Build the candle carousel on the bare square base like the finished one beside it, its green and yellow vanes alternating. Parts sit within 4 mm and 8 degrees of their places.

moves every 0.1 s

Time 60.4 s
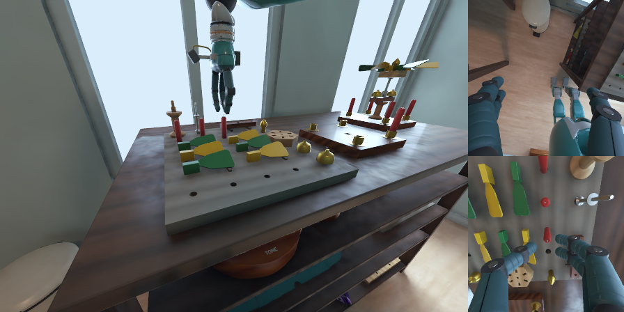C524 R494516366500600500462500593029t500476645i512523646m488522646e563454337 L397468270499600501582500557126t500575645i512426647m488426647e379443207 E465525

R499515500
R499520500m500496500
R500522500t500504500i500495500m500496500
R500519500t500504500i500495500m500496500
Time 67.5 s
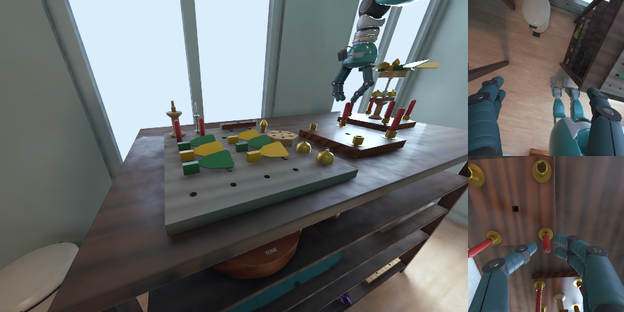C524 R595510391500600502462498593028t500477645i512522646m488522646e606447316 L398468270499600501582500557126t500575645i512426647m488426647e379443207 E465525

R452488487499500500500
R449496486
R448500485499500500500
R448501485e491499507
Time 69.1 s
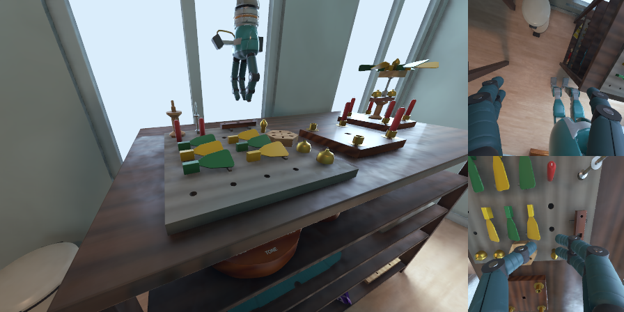C524 R505508367501600500462500593029t500476645i512522646m488522646e573450335 L397467270499600501582500557126t500575645i512426647m488426647e379443207 E465525

R449503486
R449506485
R452510487e460505504
R466514491500500501500
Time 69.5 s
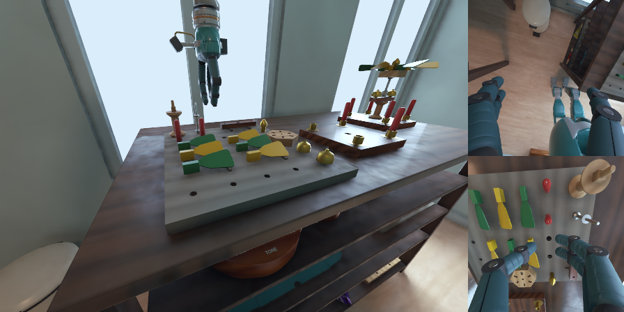C524 R484511361501600500462500593029t500476645i512522646m488522646e555452338 L397467270499600501582500557126t500575645i512426647m488426647e379443207 E465525

R482516495
R493512498
hold
hold
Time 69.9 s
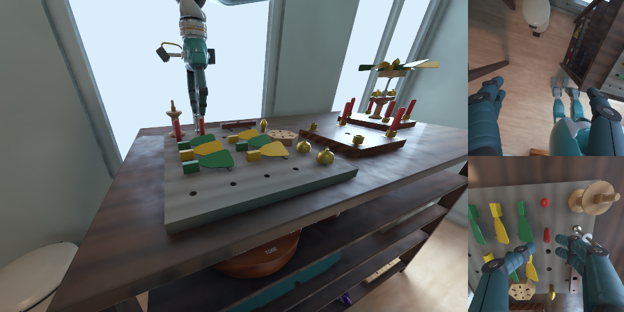C524 R478516359500600500462500593029t500476645i512522646m488522646e550455338 L397467270499600501582500557126t500575645i512426647m488426647e379443207 E465525

hold
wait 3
R500507500t500504500i500496500m500496500
R500514500
R500521499t500504500i500496500m500496500
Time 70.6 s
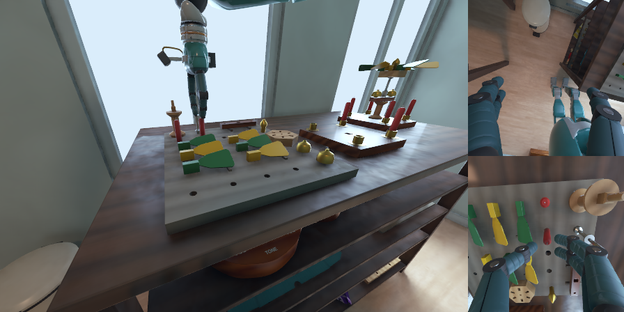C524 R479519360500600500462500593024t500479645i512520646m488520646e550456339 L397467270499600501582500557126t500575645i512426647m488426647e379443207 E465525

R500523499t500504500i500496500m500496500
R500519499t500504500i500496500m500496500
R500512500t500504500i500496500m500496500
R500505500t500504500i500496500m500496500
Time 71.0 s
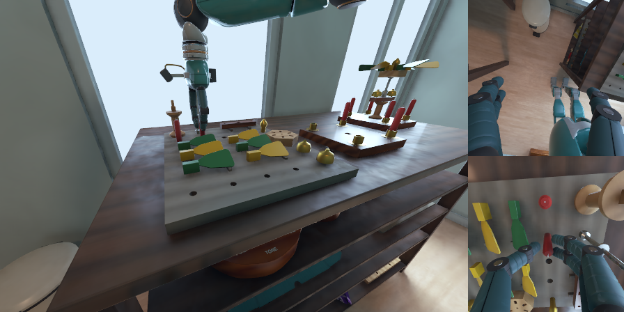C524 R479526359500600500462500593016t500483645i512516646m488516646e550460339 L397467270499600501582500557126t500575645i512426647m488426647e379443207 E465525

Rt500504500i500496500m500496500
Rt500504500i500496500m500496500
Rt500504500i500496500m500496500
Rt500504500i500495500m500495500
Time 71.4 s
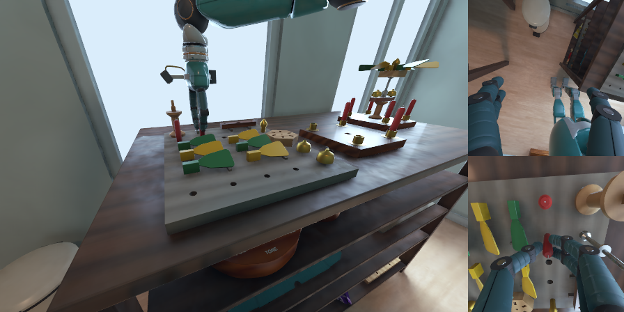C524 R479527359500600500462500593008t500487645i512512646m488512647e550460339 L397467270499600501582500557126t500575645i512426647m488426647e379443207 E465525

Rt500499500i500495500m500501500
Rt500502499i500499499m500498499
Rt500507497i500497498m500495498
Rt500509497i500497498m500494498
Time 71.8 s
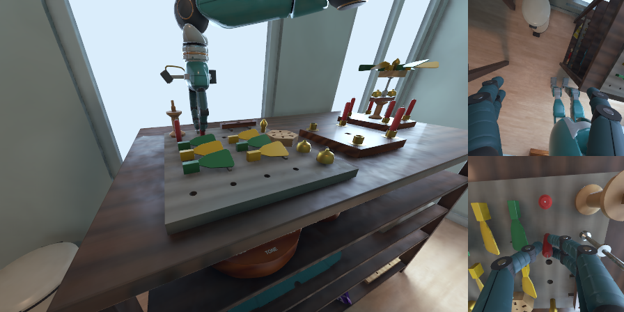C524 R479527359500600500462500593006t500487645i512510646m488511646e550460339 L397467270499600501582500557126t500575645i512426647m488426647e379443207 E465525

Rt500508497i500496498
R500499500i500495498
R500493500i500494498m500494498
R502485500
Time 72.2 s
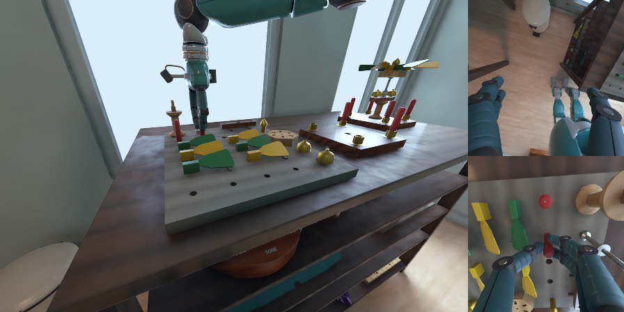C524 R479526359500600500462500593004t500489645i512511646m488511646e550459339 L397467270499600501582500557126t500575645i512426647m488426647e379443207 E465525

R514477499
R528474497e529482497
R542479495
R550486493
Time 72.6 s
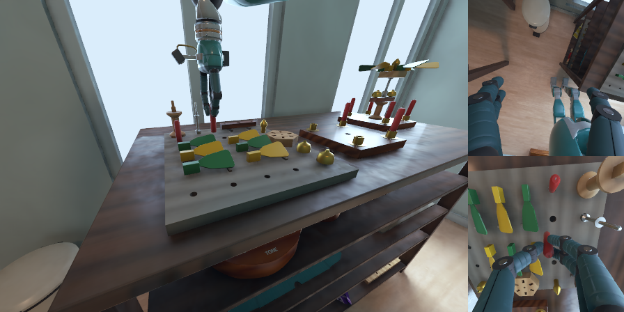C524 R490516358500600500462499593004t500489645i512510646m488511646e562453337 L398467270499600501582500557126t500575645i512426647m488426647e379443207 E465525

R553492493
R553493493
R554494493t500508496i500494497m500493497
R554494494
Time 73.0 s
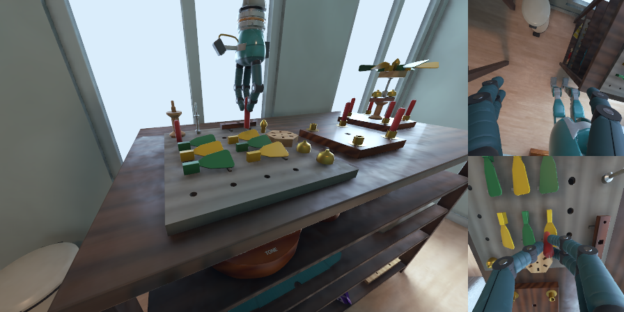C524 R513513355500600500462499593004t500489645i512510646m488511646e584450331 L397468270499600501582500557126t500575645i512426647m488426647e379443207 E465525

R553494494
R553495493t500508497i500494498
R553494493
R553494493
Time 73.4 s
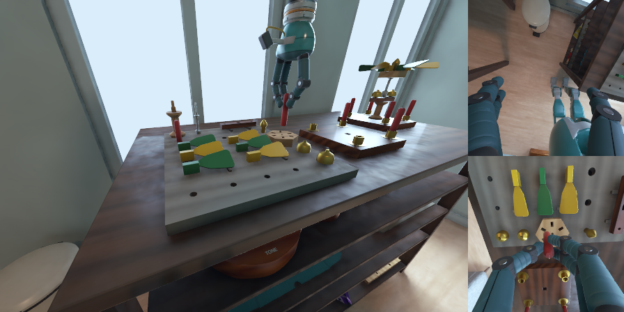C524 R536510352500600500462500593004t500489645i512510646m488510646e603445318 L398468270499600501582500557126t500575645i512426647m488426647e379443207 E465525

R553494494499500500500
R553495494
R554495493e526492461
R553496493e523495462
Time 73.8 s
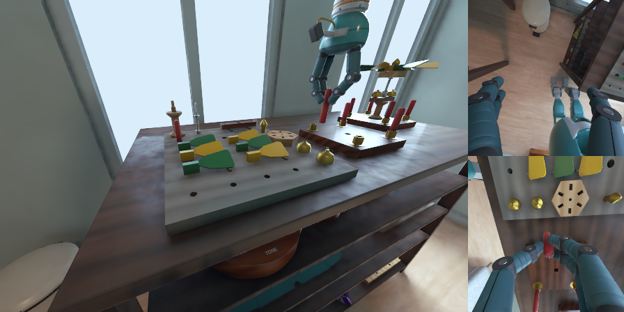C524 R560508349500600499462500593004t500489645i512510646m488510646e616440301 L397468270499600501582500557126t500575645i512426647m488426647e379444207 E465525

R552499494
R549503494
R536511496
R519515498
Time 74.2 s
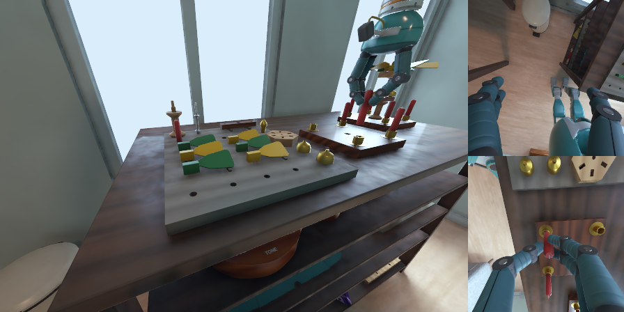C524 R579510346500600499462500593004t500489645i512510646m488510646e622438287 L398467270499600501582500557126t500575645i512426647m488426647e379443207 E465525

R507511499
R502504500
hold
hold
hold
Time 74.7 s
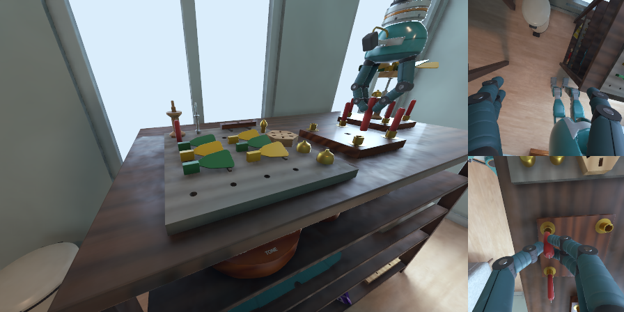C524 R581512346500600499462501593004t500489645i512510646m488510646e623438286 L397468270499600501582500557126t500575645i512426647m488426647e379443207 E465525

hold
hold
R499505499502500500500
R498510499504500500500
R498509499
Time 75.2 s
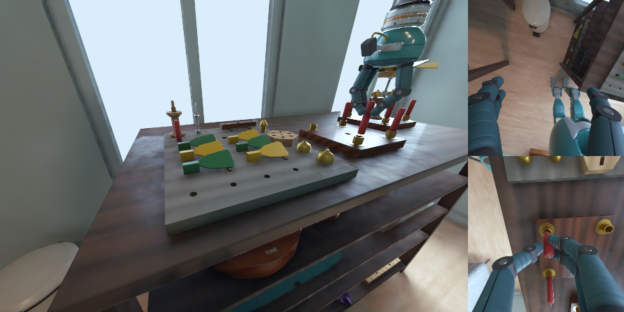C524 R581515346500600503462498593004t500489645i512510646m488510646e623437286 L398468270499600501582500557126t500575645i512426647m488426647e379443207 E465525

R499506500
R500505500
R500504500
R500505500
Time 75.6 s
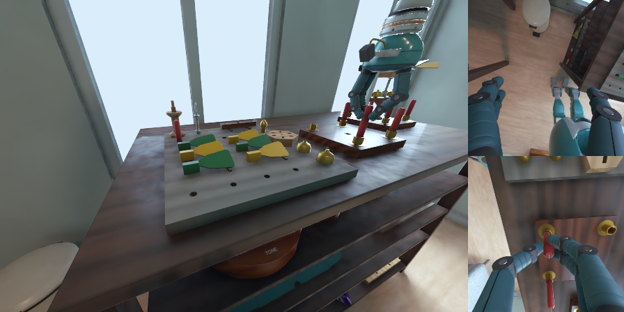C524 R581517346500600503462497593004t500489645i512510646m488510646e623437286 L398468270499600501582500557126t500575645i512426647m488426647e379443207 E465525

R500505500
R500503500
hold
hold
R500503500t500506498i500495498m500495498
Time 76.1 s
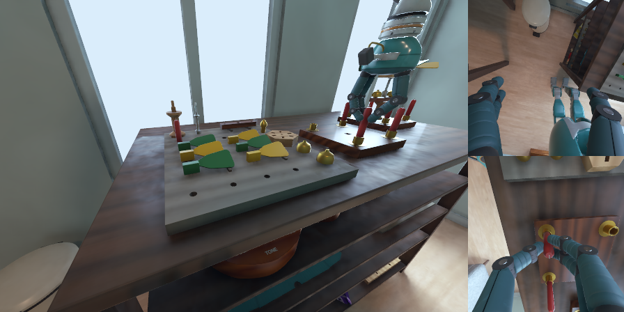C524 R581518346500600503462497593004t500489645i512510646m488510646e622437286 L398468270499600501582500557126t500575645i512426647m488426647e379443207 E465525

R500506500t500502499i500498499m500498499
R500506500t500499500i500501500m500501500
R500504500t500498500i500502500m500502500
R500502500t500497500i500504500m500503500
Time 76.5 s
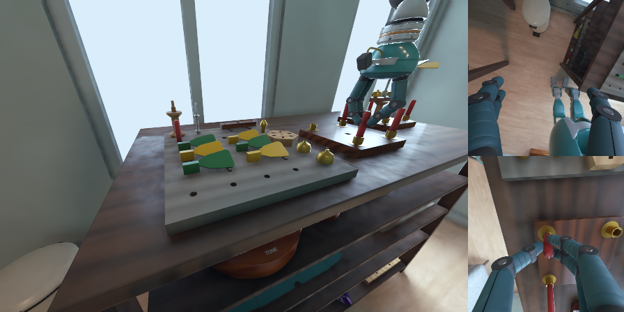C524 R581520346500600503462498593007t500488645i512511646m488512646e622437287 L397468270499600501582500557126t500575645i512426647m488426647e379443207 E465525

Rt500496500i500505500m500505500
Rt500494500i500507500m500506500
Ri500505500
Ri500503500
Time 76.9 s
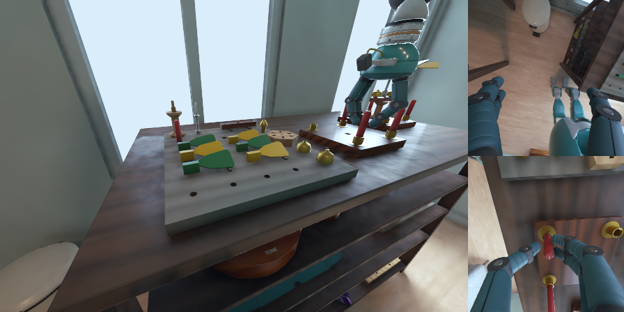C524 R581521346500600503462498593018t500482645i512517646m488517646e622437287 L397468270499600501582500557126t500575645i512426647m488426647e379443207 E465525

R500498500t500496500i500504500m500504500
R500490500t500495500i500505500m500505500
R497480500
R482476501e500504504
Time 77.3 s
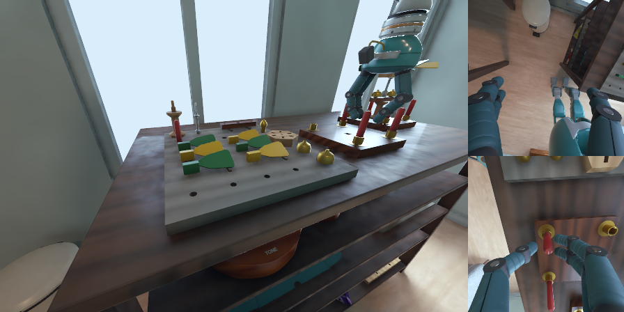C524 R580516346500600503462497592027t500477645i512522646m488521646e622437286 L398468270499600501582500557126t500575645i512426647m488426647e379443207 E465525

R465478502
R453485503
R448493504
R447498503
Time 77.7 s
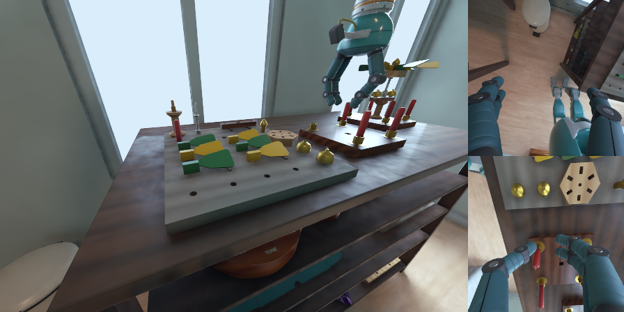C524 R562509347500600503462497593029t500476645i512523646m488523646e618439297 L397467270499600501582500557126t500575645i512426647m488426647e379443207 E465525

R447500503
R446500503499500500500
R446500503
R446500504
